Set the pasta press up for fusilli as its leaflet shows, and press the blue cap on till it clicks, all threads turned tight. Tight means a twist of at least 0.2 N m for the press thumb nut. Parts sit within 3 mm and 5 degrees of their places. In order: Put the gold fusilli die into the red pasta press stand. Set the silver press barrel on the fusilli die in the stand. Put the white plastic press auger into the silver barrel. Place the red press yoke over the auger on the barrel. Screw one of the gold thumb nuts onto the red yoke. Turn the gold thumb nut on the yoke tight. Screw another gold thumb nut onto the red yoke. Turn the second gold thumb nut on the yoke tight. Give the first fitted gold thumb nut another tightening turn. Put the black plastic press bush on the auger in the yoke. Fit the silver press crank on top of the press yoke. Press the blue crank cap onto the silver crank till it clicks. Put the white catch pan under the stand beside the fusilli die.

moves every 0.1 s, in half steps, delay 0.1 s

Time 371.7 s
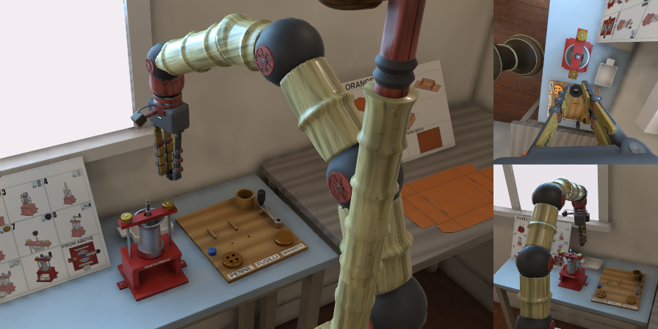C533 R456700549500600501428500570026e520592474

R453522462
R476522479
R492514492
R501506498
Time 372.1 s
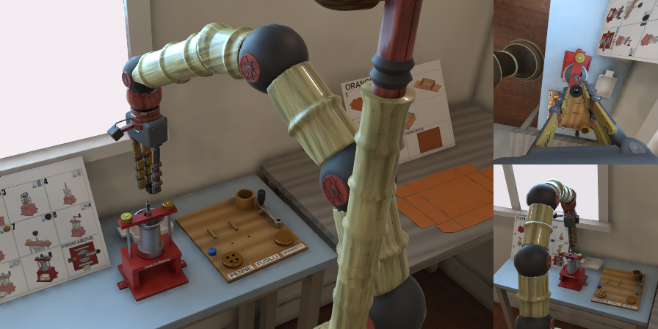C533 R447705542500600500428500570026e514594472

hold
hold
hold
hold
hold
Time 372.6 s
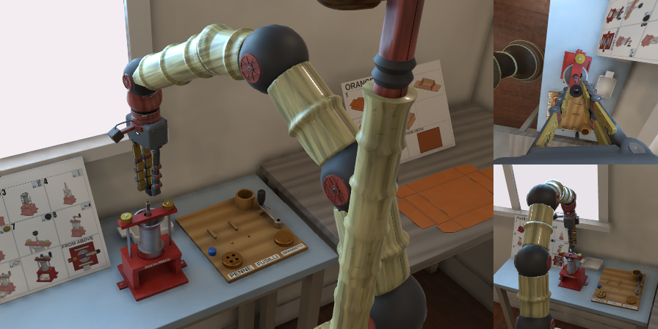C533 R447705542500600500428500570026e514594472

hold
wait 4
R507498502
hold
hold
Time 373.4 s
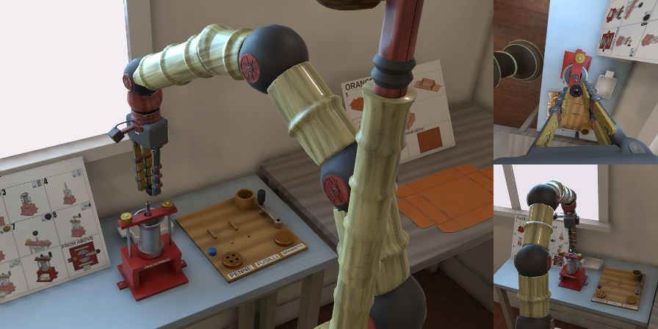C533 R447705542500600500428500570026e514594472

hold
R501496498
R499496496
R496496493
R496498491
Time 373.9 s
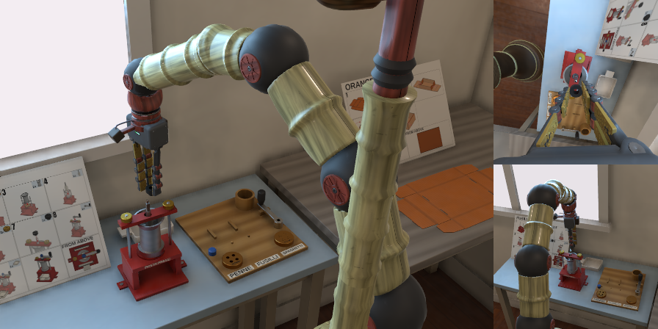C533 R447705542500600500428500570026e514594472

R496498491
R496500491
R496502493
R499506494
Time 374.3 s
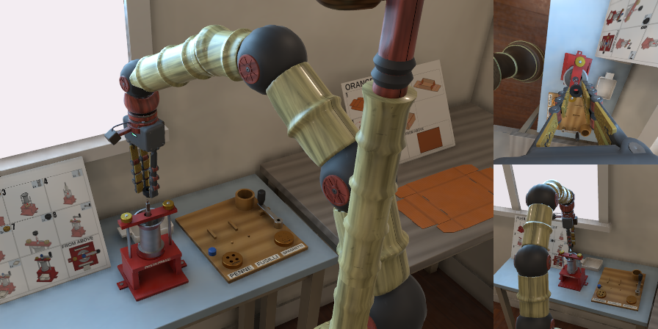C533 R445706540500600500428500570026e513594471

R501508498
R504508499
R504508499
R504508499
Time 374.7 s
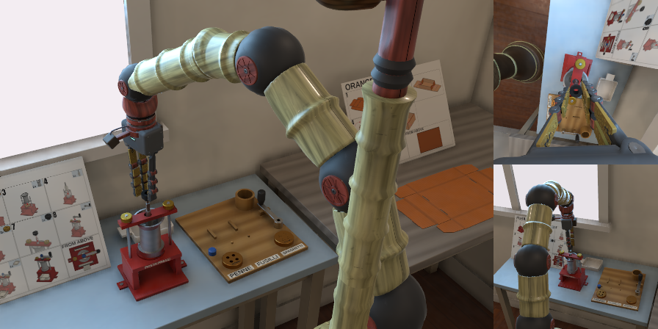C533 R445708540500600500428500570026e513595472

R503508497
R503508497
R504508499
R504508501
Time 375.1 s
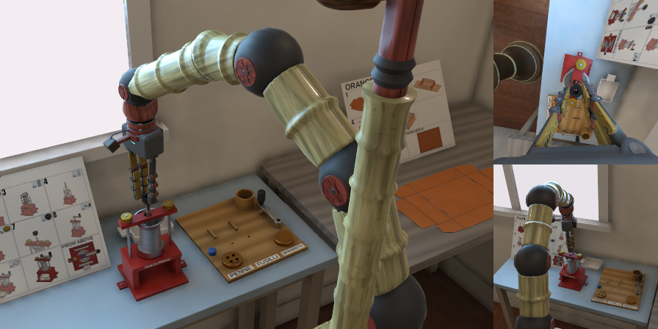C533 R445710539500600500428500570026e513595472

R502508500
R502508500
R502508500
R504506499
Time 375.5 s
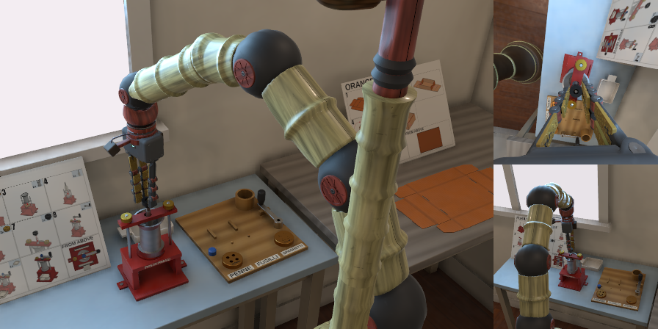C533 R444713539500600500428500570026e512596473

R504506499
R503506497
R501508498
R502506500
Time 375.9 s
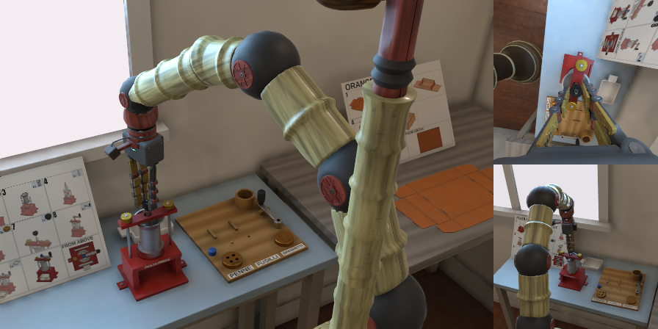C533 R445715539500600500428500570026e511597473

R502506500
R504506499
R503504497
R504502499
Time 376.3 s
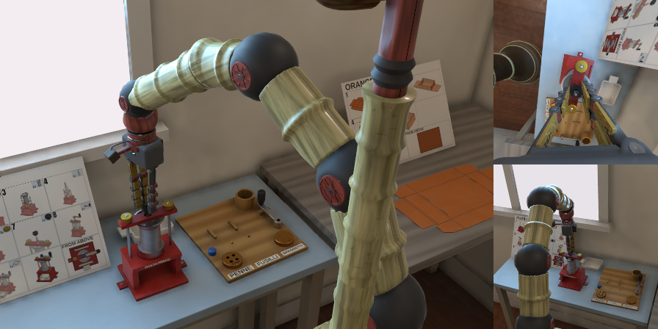C533 R444717539500600500428500570026e511598473

R504504499
R504508499
R504508499
R502506500
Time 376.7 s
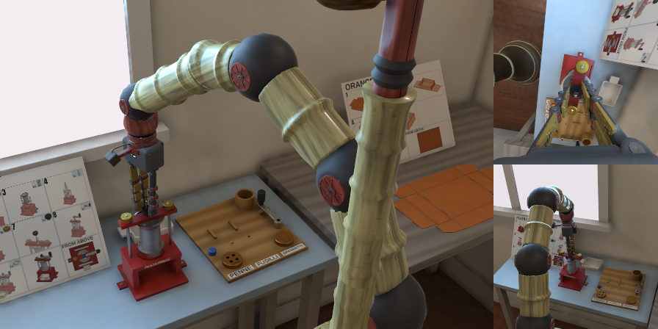C533 R444719539500600500428500570026e510599474

R502504500
R504504499
hold
hold
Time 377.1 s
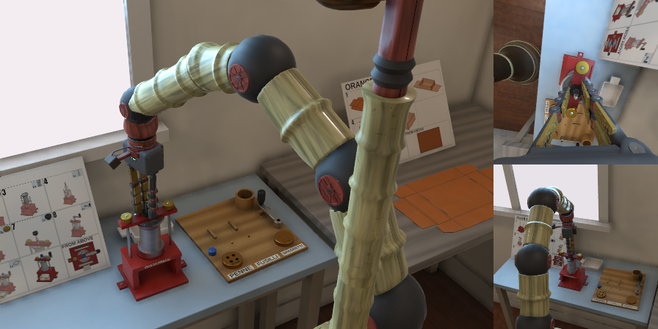C533 R444721539500600500428500570026e510599474

hold
R502500500
R502502500
R502504500
R504504499500500500500
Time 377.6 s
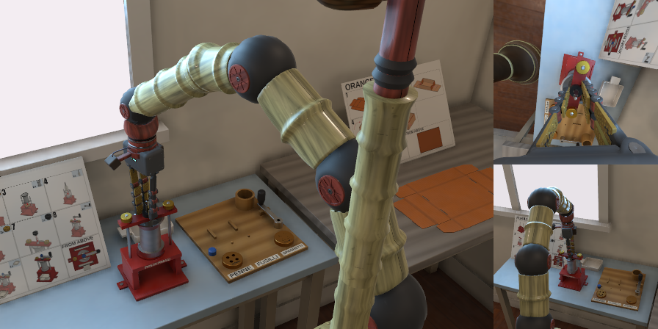C533 R444721539500600500428500570026e510599474

hold
hold
R502500501500500500516
R502498501
R502496501
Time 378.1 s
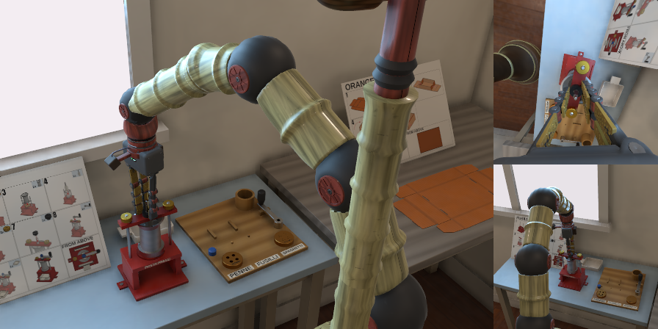C533 R444721539500600500428500570026e510599474

R504496499
hold
hold
hold
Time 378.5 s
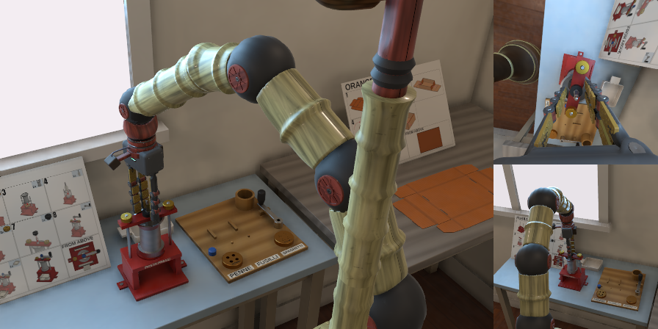C533 R444721539500600500428500570042e510599474

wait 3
R504488499
R504478499
R502464500
R504454501500500500496
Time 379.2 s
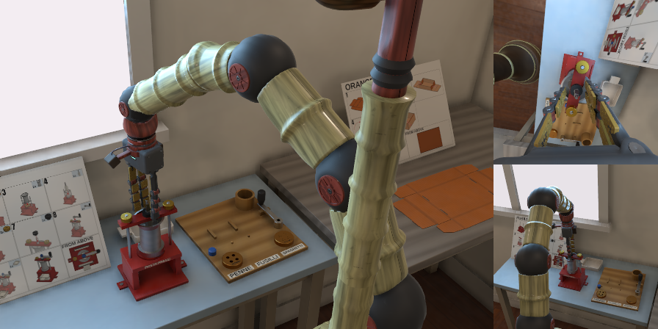C533 R444718539500600500428500570042e511598473

R513446509
R524444521
R544450536
R564458548
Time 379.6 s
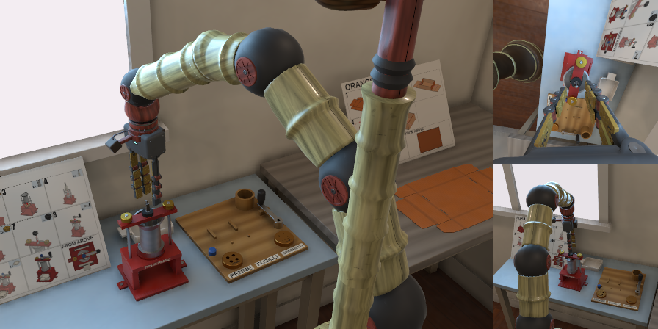C533 R447707542500600501428500570038e515594472

R582474556
R593492557500496500500
R598512554500482500500
R599526549500468500500
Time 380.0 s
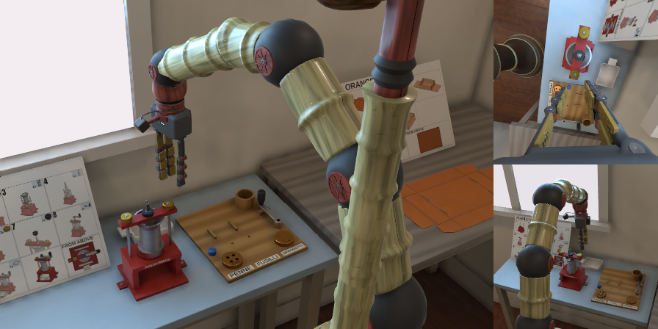C533 R465704554500600500426500568038e524592477

R596540544500448500500
R595550540500430498500
R593554541502420500500
R589554544502416500500
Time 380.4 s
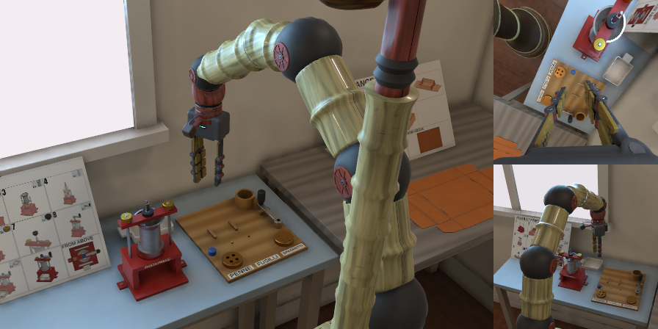C533 R485714564500600500405500532038e531595483

R589556542502416500500
R587558542500418500500
R583560545500424500500
R582562548502434500500
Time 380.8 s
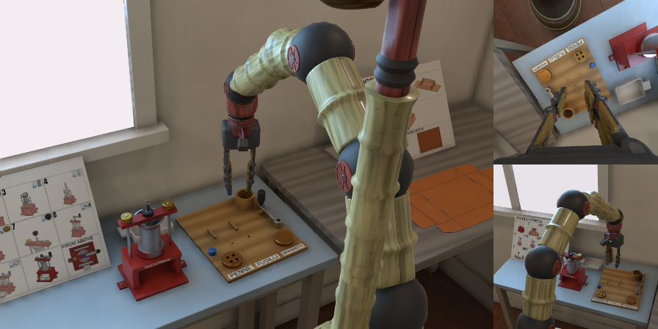C533 R501725572499600500402499479038e535599490

R580564548502452500500
R576566547502470500500
R566572543502486500500
R557578537
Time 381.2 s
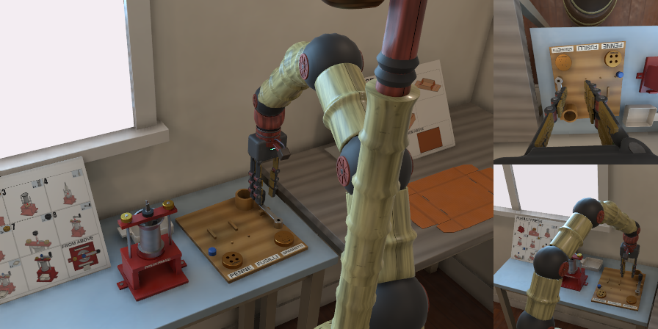C533 R520741585499600499417499444038e543612504

R542578527
R527570518
R512548507
R504528501
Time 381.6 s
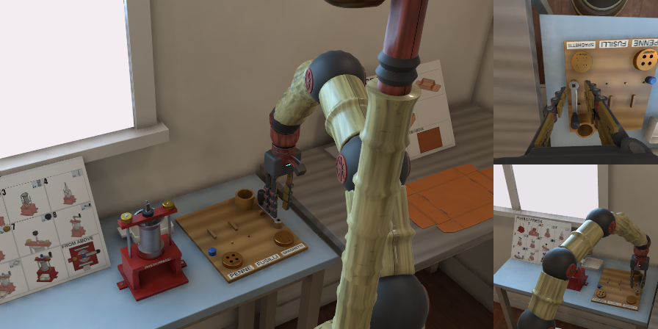C533 R528758590499600499417499444038e545622511

R500508498
hold
hold
hold
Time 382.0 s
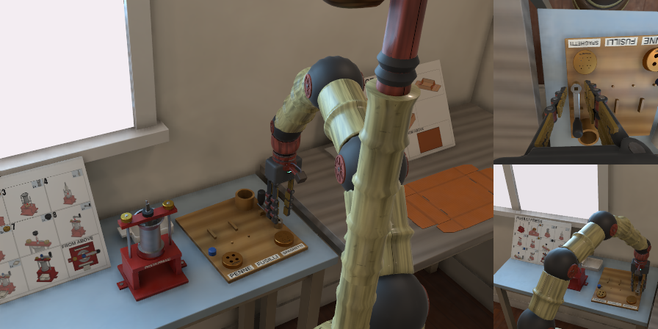C533 R528760591499600500417499444038e545623511

hold
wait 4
R497496497
R497496495
hold
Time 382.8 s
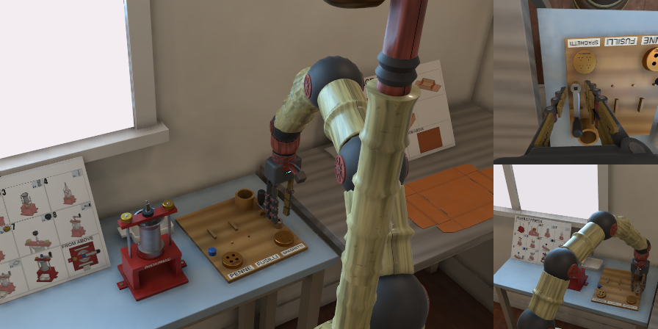C533 R528760590499600500417499444038e545623511

hold
hold
R500504500
R500512500501500498500
R500524498
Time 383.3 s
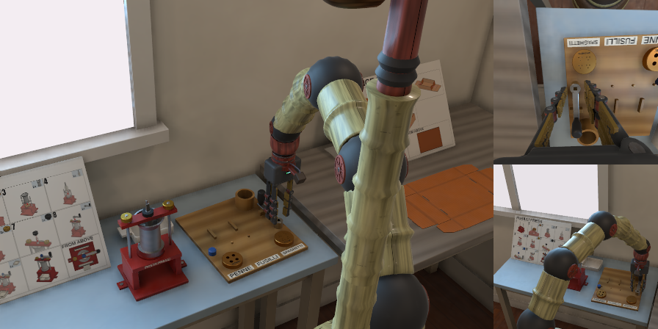C533 R528762591500600500417500444038e544624512

R500528498
R501524496
R501512498
R501504498
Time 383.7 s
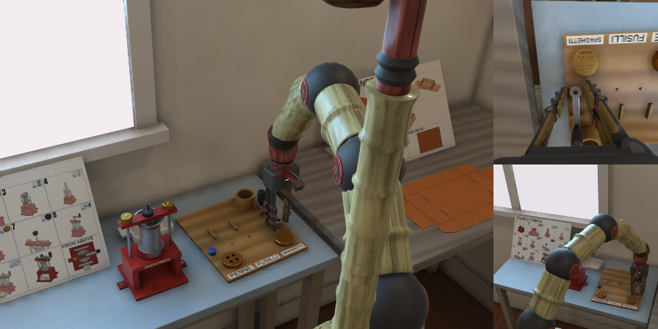C533 R528767591500600500417500444038e544627513

hold
hold
R500496498500500500462
hold
hold
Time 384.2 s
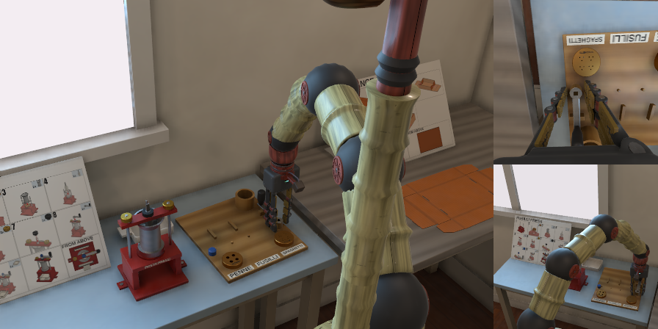C533 R528768591500600500417500444038e544628514

hold
hold
hold
hold
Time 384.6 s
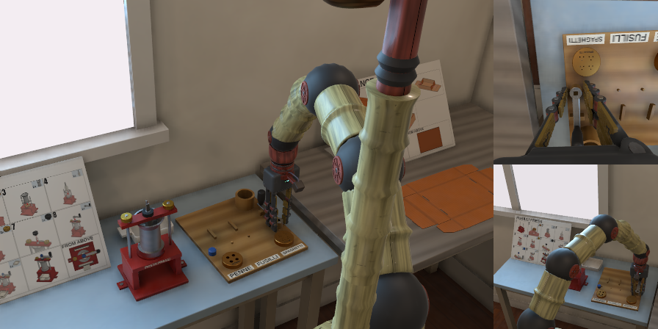C533 R528768591500600500417500444027e544628514

R499496496
hold
hold
hold
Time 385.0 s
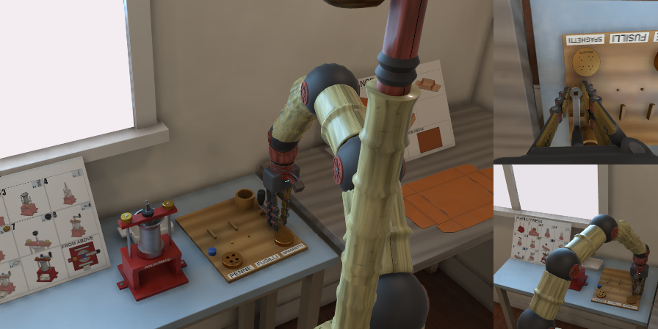C533 R528768591500600500417500444024e544628514

hold
R500488498
R499476496500504500500
R496454493500516500500
R490434486500530500500
R479414472500550500500
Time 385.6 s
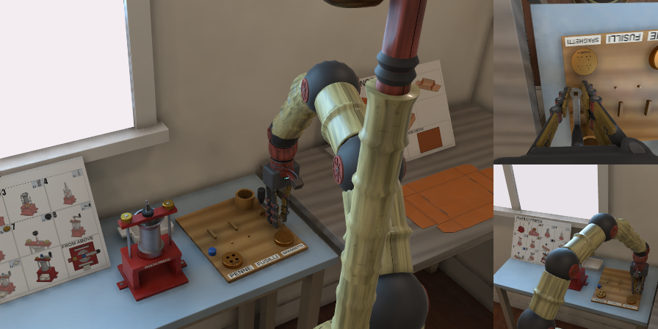C533 R527762590500600500413500451024e544622511

R466406461500568500500
R451408452500578500500
R440414451500582500500
R431418453500584500500
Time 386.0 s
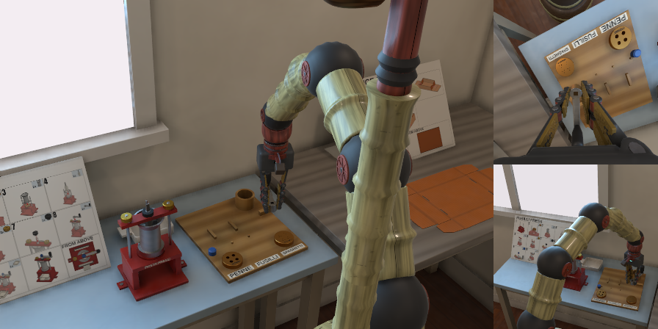C533 R521746583500600501400500491024e542611502

R425418457498586500500
R421420458498584500500
R419424456500582500500
R417428457500574500500
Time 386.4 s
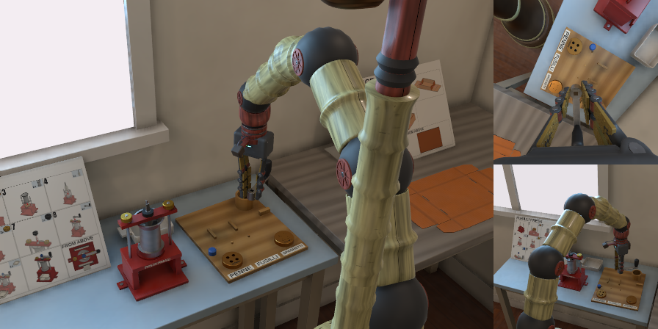C533 R503727573500600500418500557024e535599489

R415430455500562500500
R412436454498542500500
R410440452500524500500
R409446449500510500500
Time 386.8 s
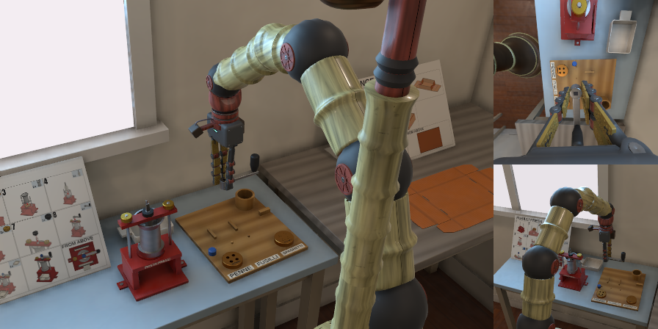C533 R485714564500600500446500584024e529594481

R406450447
R408456445
R408464445
R414478443
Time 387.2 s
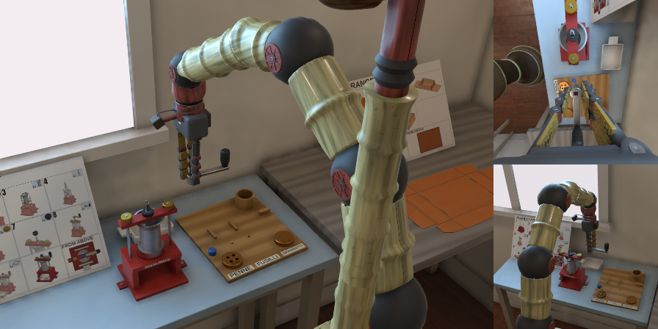C533 R468705554501600500449500586024e523592476

R421490448
R440502459
R460510473
R482516486
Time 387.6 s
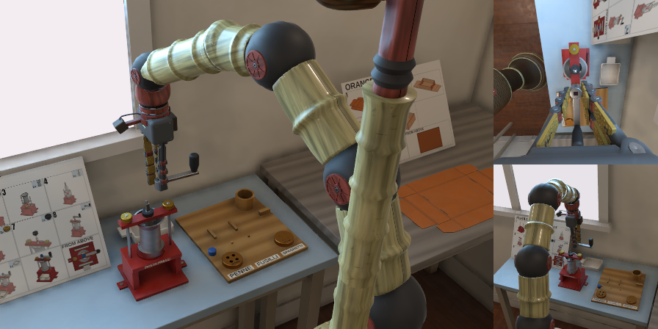C533 R450703543501600500448501586024e516593472

R495514495
R502506500
R504500499
hold
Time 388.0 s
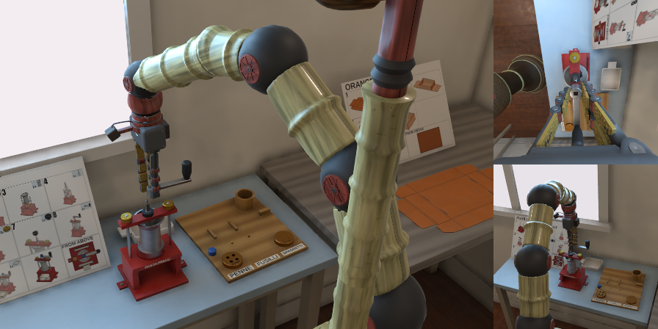C533 R447707542500600500448501586024e514594472

hold
hold
hold
hold
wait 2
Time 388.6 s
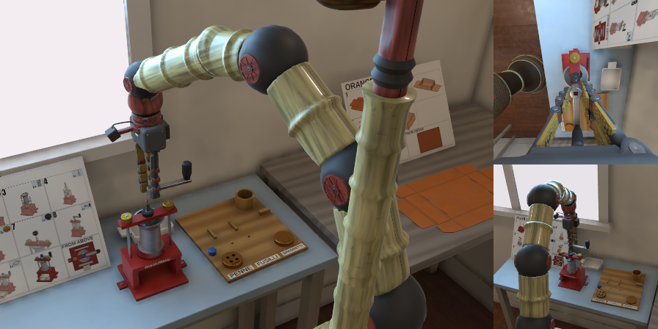C533 R448707541500600500448500586024e514594472

hold
hold
R506496500
R507498502
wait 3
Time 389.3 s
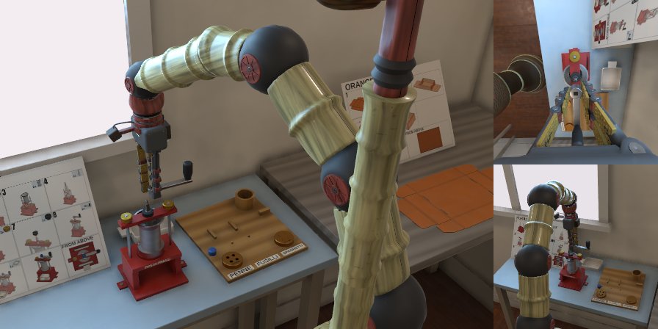C533 R448707542500600500448501586024e515594472

R501494498
R499494494
R496496493502502500500
R494498493
R494498493
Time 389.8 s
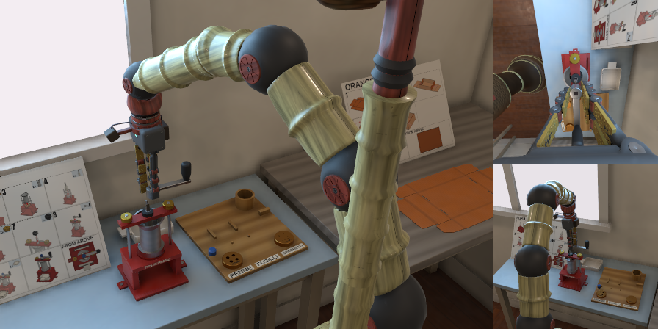C533 R447707541500600500449500586024e514594472

R495498495
R495498495
R495500495
R497502495
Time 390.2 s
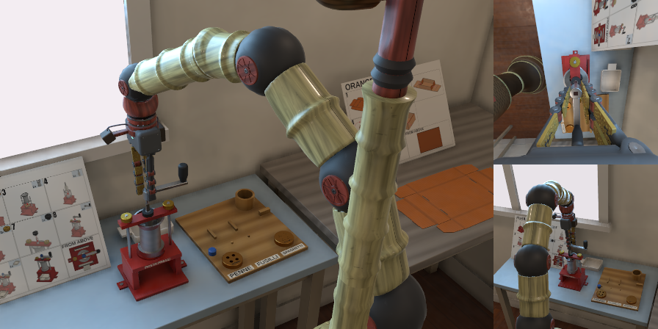C533 R445708540501600500449500586024e513594471

R501506498
R504508499
R504508499
R504508499
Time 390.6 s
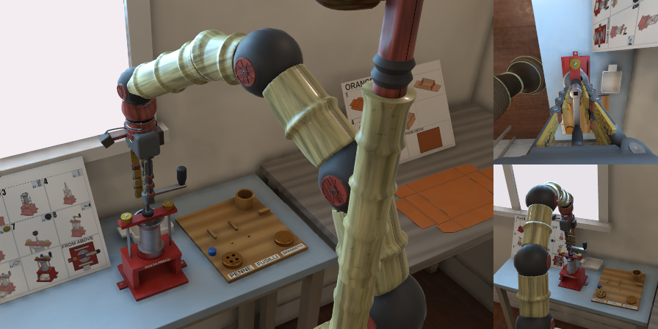C533 R444710539500600500449500586024e512595472

R504508499
R504508499
R504506499
R504506499
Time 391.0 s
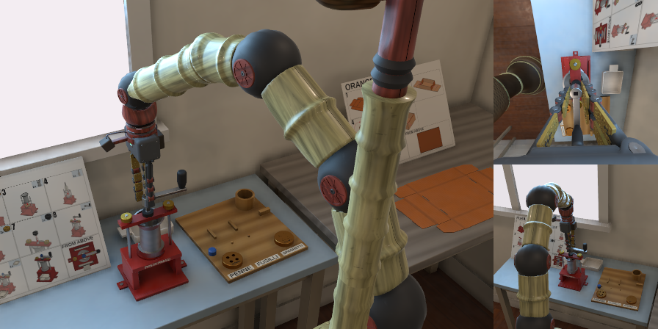C533 R445713539500600500449500586024e512596472

R502506501
R502506501
R504506499
R504506499
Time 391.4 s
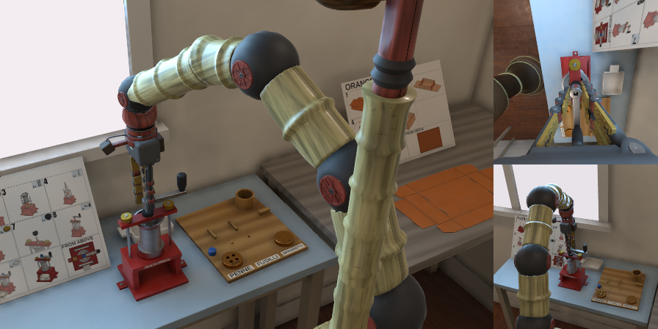C533 R444714539500600500449500586024e511597473

R504506499
R504506499
R504506499
R504504499
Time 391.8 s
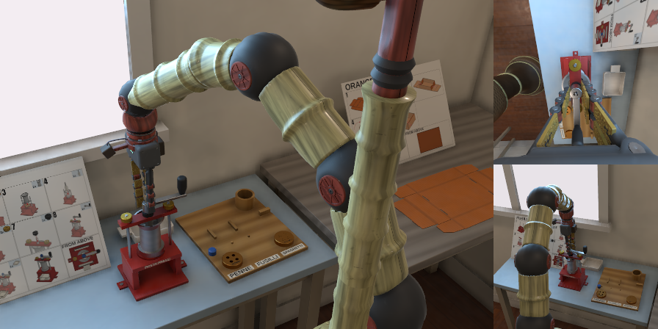C533 R444717539500600500449500586024e511598473

hold
hold
R504498501500500500514
R504496501
hold
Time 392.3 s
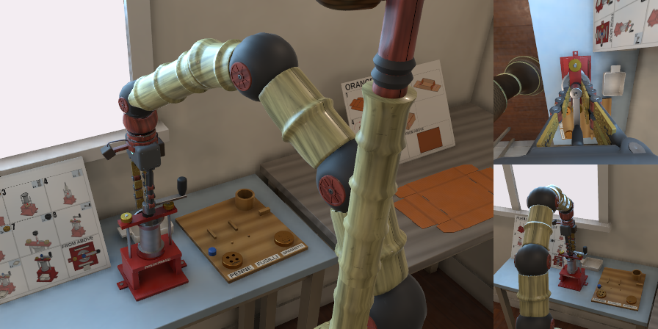C533 R444717539500600500449500586024e511598473

hold
hold
hold
hold
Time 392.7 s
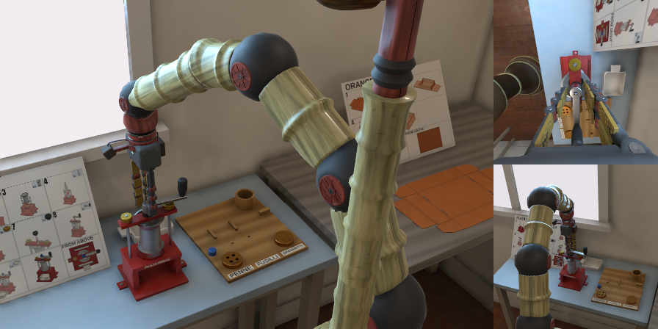C533 R445717539500600500449500586038e511598473

hold
R502496500
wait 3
R504488499
R504478499
R506462499
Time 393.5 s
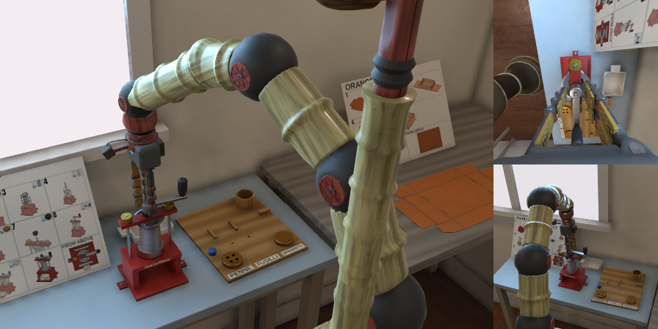C533 R445716539500600500449500586038e511597473

R514452497500500502494
R531448490
R553452483498498500500
R579466478498494499500
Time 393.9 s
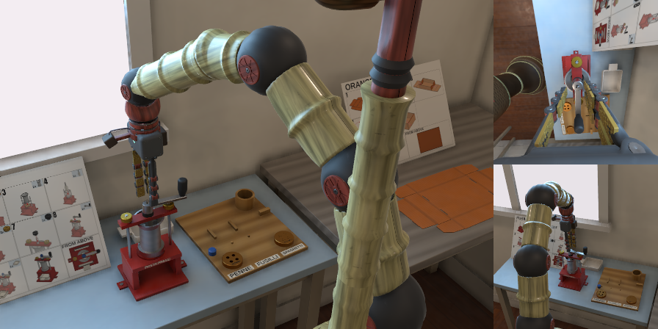C533 R449707538499600501449499586038e517591468

R598484482500490498500
R607510492500486500500
R604536503498484500500
R591560518498482499500
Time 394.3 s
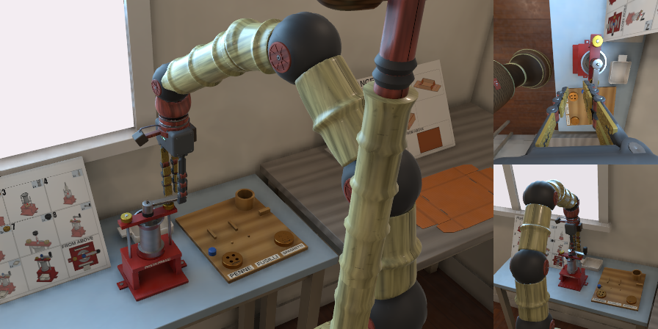C533 R469706535499600501442499581032e529585464

R576578531500482498500
R556588542500482498500
R540596546500482498500
R525598549502482500500
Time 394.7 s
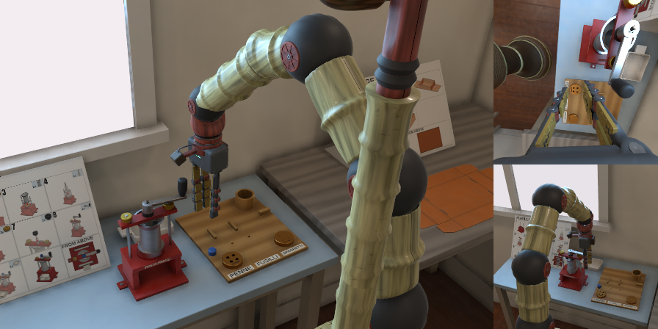C533 R483723542500600499432500573032e529592475

R513600550502482500500
R500600549502484500500
R493600547502486501500
R489592538502490501500
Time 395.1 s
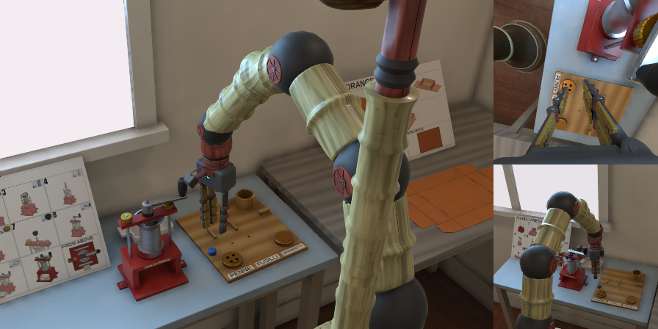C533 R485743552500600499424501565032e525603486

R488578528502494501500
R491552515
R497528505
hold
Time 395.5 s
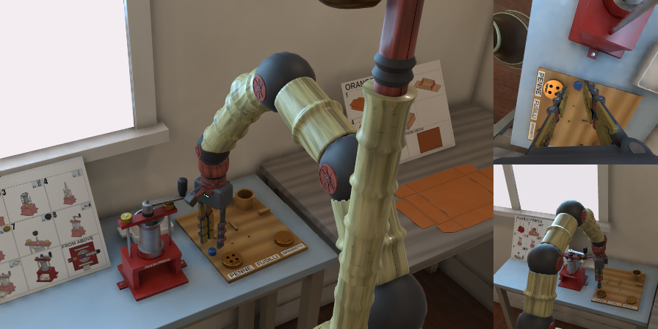C533 R483760559500600499421501561032e520615495

R500500498
R498496499502498500500
R500498498
hold
